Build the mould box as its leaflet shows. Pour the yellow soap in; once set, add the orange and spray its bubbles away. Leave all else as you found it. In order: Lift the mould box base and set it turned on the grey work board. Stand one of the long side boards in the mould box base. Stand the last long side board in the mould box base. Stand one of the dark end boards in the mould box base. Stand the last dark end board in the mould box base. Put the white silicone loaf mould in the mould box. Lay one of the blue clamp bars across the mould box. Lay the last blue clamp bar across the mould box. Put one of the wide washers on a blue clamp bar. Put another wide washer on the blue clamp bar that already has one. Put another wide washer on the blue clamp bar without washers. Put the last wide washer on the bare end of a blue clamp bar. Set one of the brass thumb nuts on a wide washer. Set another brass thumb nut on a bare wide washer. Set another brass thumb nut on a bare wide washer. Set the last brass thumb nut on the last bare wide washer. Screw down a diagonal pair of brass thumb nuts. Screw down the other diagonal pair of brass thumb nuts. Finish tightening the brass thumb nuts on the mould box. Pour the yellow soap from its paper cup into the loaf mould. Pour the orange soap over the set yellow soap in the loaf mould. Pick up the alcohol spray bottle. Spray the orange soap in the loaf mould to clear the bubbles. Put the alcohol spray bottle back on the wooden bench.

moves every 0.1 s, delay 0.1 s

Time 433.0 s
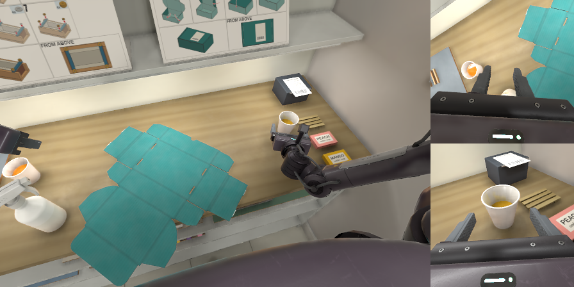C554 R568651379519534592598500480096e608571300 L388603327486587547594526478039e371537225 E484554

R504506517
R504506517
R503505515
R502504511
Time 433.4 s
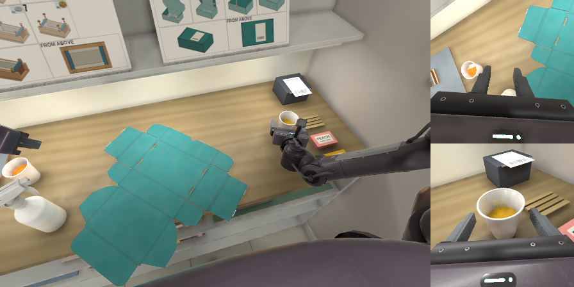C554 R570654387519534592598500480096e607572301 L388603327486587547594526478039e371537225 E484554

R501501505
hold
hold
R501499499500500500460
R501499499500500500460
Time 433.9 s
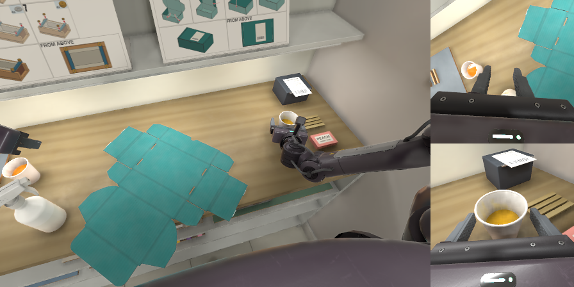C554 R570655390519534592598500480096e606573301 L388603327486587547594526478039e371537225 E484554

R500499499500500500460
hold
hold
R500499499500500500464
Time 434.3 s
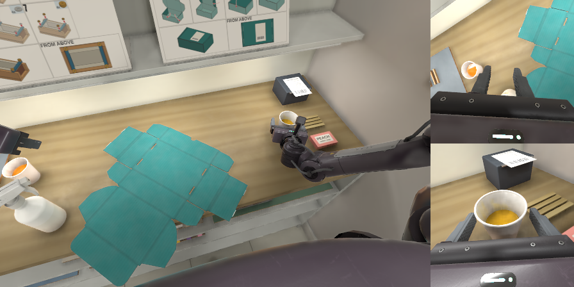C554 R570655390519534592598500480088e606573301 L388603327486587547594526478039e371537225 E484554

hold
hold
hold
hold
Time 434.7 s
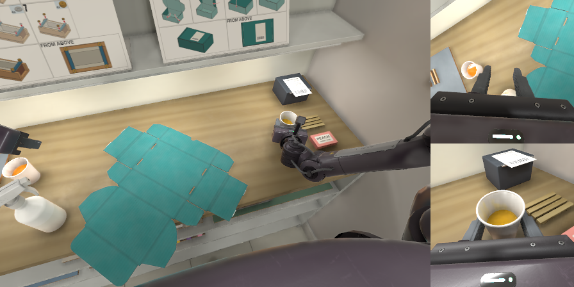C554 R570655390519534592598500480058e606572301 L388603327486587547594526478039e371537225 E484554

hold
hold
hold
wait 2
R500493499
